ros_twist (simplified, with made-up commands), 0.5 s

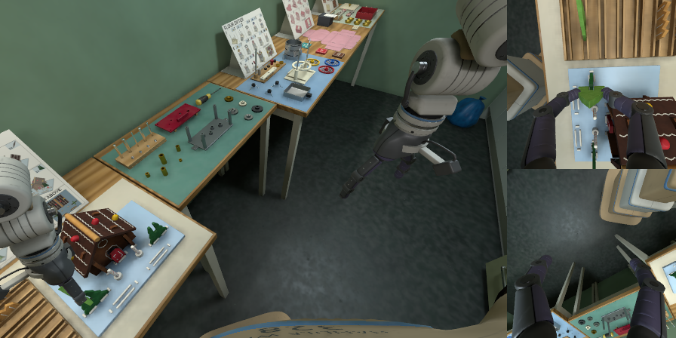R 295 -330 311, 0 0 -100, -11 99 0, 123, tips 0 -70 146, 0 70 147. L 308 339 122, -19 18 -96, 72 69 -1, 30, tips 0 23 145, 0 -24 146. Base. Camera 91 -21 674, 63 -17 -76, -26 -97 0

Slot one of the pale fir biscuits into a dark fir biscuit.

right_twist: {linear: {x: 0.000, y: 0.000, z: 0.000}, angular: {x: 0.00, y: 0.00, z: 0.00}}
right_gripper: {position: 0.123}
right_thumb: {thumb_x: 0.000, thumb_y: 0.000, thumb_z: 0.000}
right_index: {index_x: 0.000, index_y: 0.000, index_z: 0.000}
left_twist: {linear: {x: 0.000, y: -0.001, z: -0.023}, angular: {x: 0.00, y: 0.00, z: 0.00}}
left_gripper: {position: 0.015}
left_thumb: {thumb_x: 0.000, thumb_y: 0.000, thumb_z: 0.000}
left_index: {index_x: 0.000, index_y: 0.000, index_z: 0.000}
cmd_vel: {linear: {x: 0.000, y: 0.000}, angular: {z: 0.000}}
